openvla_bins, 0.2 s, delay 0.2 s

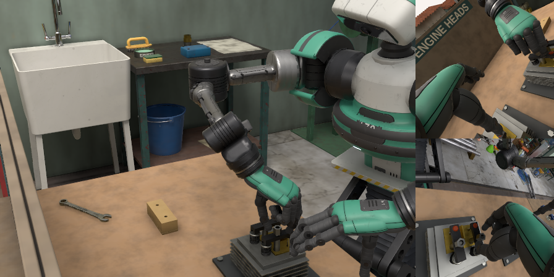R 139 172 961, 2 92 38, 96 8 -25, 14, tips 15 27 124, 15 67 125, 6 44 74, -10 40 66, -22 39 59. L 196 189 783, -33 85 40, 92 39 -8, 96, tips 15 12 123, 21 -106 124, 4 -106 125, -13 -107 122, -28 -104 102. Base. Camera 1441, -2 -92 -38

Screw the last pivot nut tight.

128 128 128 127 94 113 22 128 126 128 129 125 128 128 128 128 128 128 128 128 128 128 128 128 128 128 128 128 255 128 128 128 128 128 128 128 128 128 128 128 128 128 128 128 128 128 128
